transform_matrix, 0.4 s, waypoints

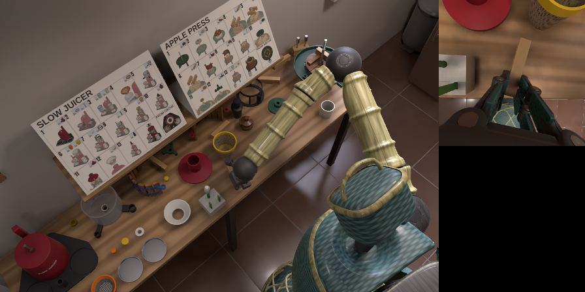R 544 88 821, 24 -2 -97, -9 -100 0, 19. Base. Camera -47 446 2323, 45 -22 -87, -52 -85 -5
matrix: 0.966 -0.087 0.244 0.544 -0.084 -0.996 -0.022 0.088 0.245 0.001 -0.969 0.821; gripper: 0.019
base: 0.000 0.000 0.000

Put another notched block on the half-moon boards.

matrix: 0.909 -0.347 0.232 0.581 -0.335 -0.938 -0.088 0.010 0.248 0.002 -0.969 0.923; gripper: 0.007
